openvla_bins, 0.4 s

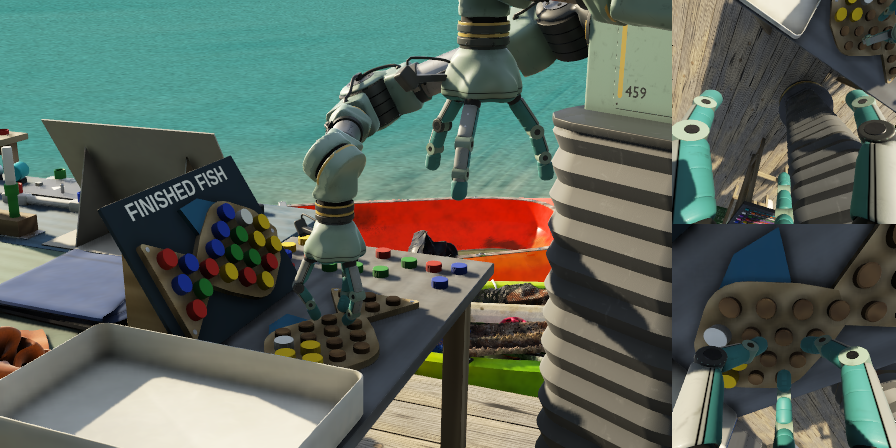R -1 136 1401, 1 96 29, 99 -4 12, 44, tips 0 -30 147, 26 15 147, -26 15 146. L 172 -62 1071, 1 95 30, -58 -23 78, 142, tips 0 82 147, 71 -41 147, -71 -41 147. Base. Camera 601, -1 -95 -30

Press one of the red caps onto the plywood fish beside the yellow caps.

168 109 193 129 130 127 79 128 128 128 128 128 128 128 128 128 128 128 128 128 128 128 255 128 128 128 128 128 128 128 128 128 128 128 128
